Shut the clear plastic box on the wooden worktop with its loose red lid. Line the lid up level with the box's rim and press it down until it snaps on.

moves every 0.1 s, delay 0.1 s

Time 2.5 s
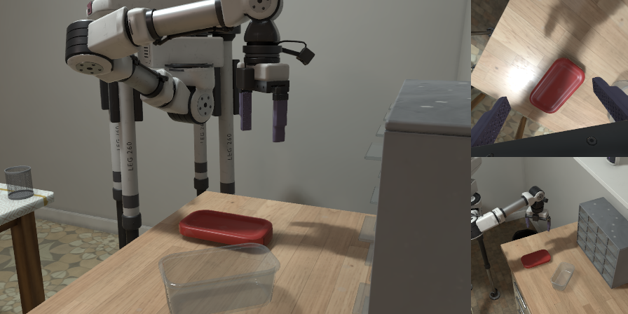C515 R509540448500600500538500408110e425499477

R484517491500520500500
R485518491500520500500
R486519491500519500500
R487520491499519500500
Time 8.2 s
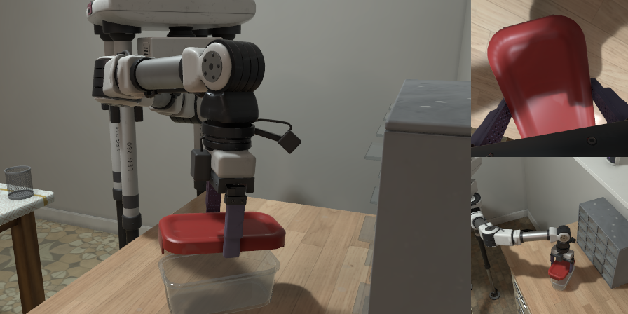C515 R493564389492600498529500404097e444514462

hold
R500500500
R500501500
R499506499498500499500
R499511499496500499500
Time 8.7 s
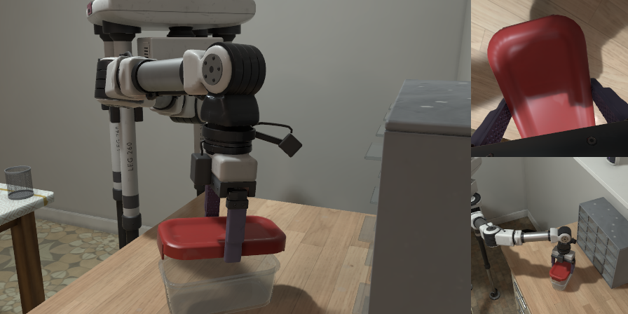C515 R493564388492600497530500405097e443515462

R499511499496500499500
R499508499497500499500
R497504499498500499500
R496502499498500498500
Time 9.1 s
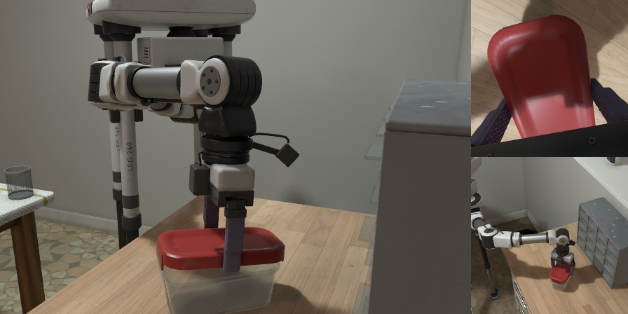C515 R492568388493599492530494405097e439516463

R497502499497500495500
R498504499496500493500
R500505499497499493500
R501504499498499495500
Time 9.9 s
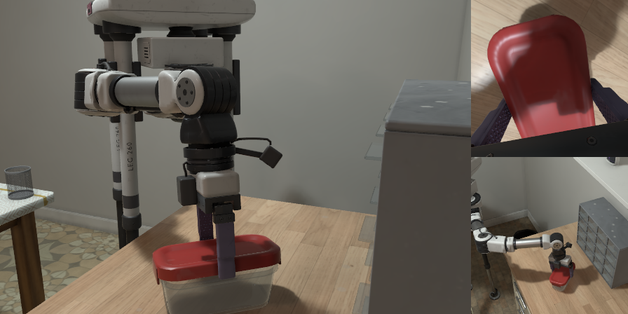C515 R492571386505599487530486405097e434520464

R501506499509500503500
R500508500508500503500
R499509500
R500509500
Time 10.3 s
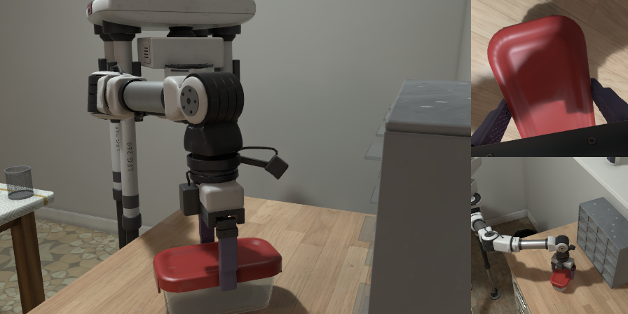C515 R492573386500600499530499405097e442521462

R500511500500500500500
R500513500
R500513500
hold
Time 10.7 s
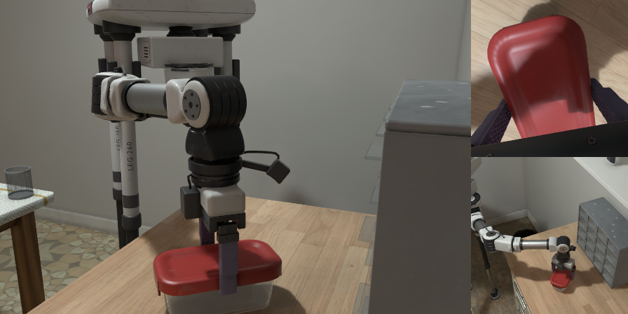C515 R492574386500600499530499405097e442521461

R500508500
R500503500
R500499500
R500495500
R500494500
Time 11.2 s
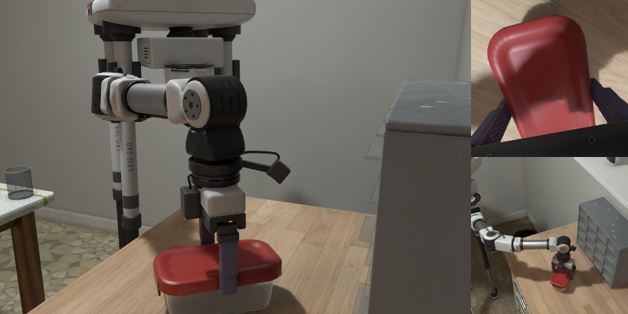C515 R492573386500600499530500405097e442521462

hold
hold
R500499500
hold
hold
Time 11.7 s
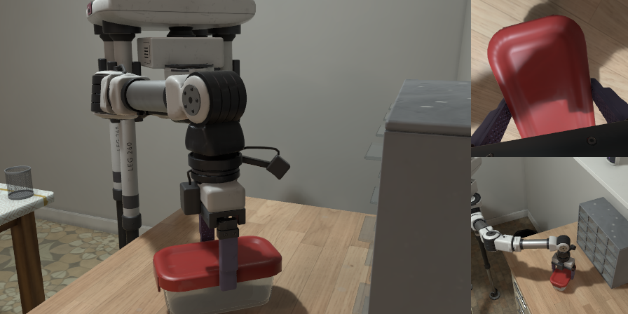C515 R492572386500600499530499405097e442520462

hold
R500499500
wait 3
R500503500
R500506500
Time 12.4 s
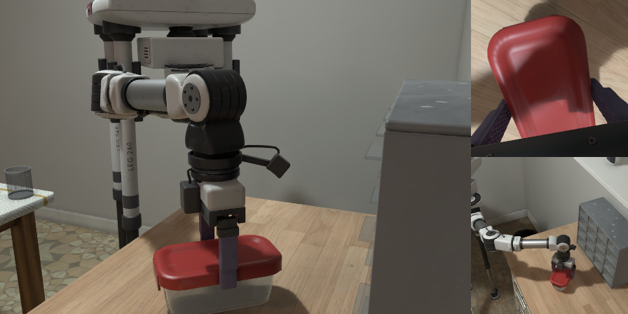C515 R492572386500600499530499405097e442520462

R500506500
R500503500500500500513
hold
hold
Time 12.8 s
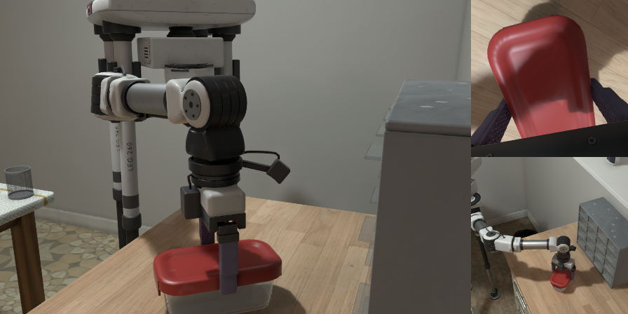C515 R492574386500600499530499405097e442521462

R500501500
R500499500
R500490501
R500479502
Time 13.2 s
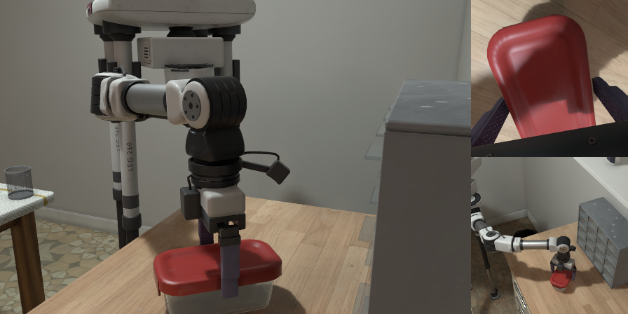C515 R492573386500600499530499405110e441520462

R499467505
R498458510
R497457517
R497464522
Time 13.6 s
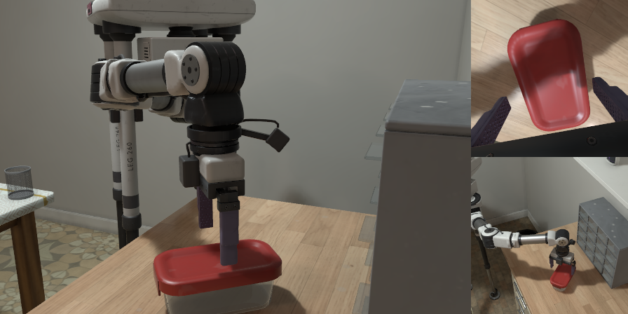C515 R492559389500600499530499405110e440512464

R497475521
R497485516
R499494509
hold
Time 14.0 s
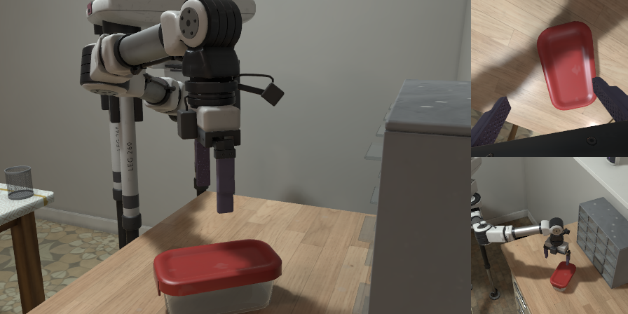C515 R490549397500600499530499404110e435508467

hold
hold
R500500500
hold
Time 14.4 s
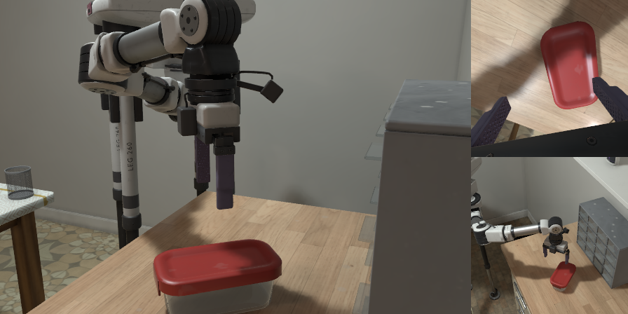C515 R490549397500600499530499404110e435508467

hold
hold
hold
hold
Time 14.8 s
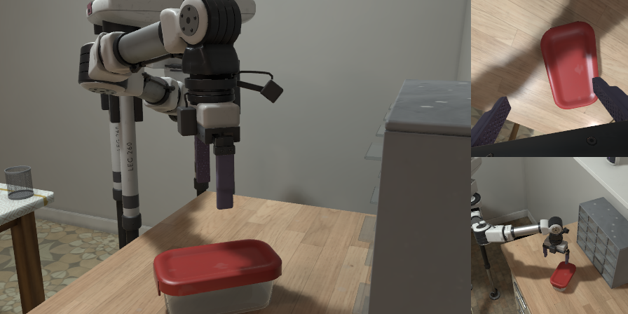C515 R490549397500600499530499404110e435508467

done
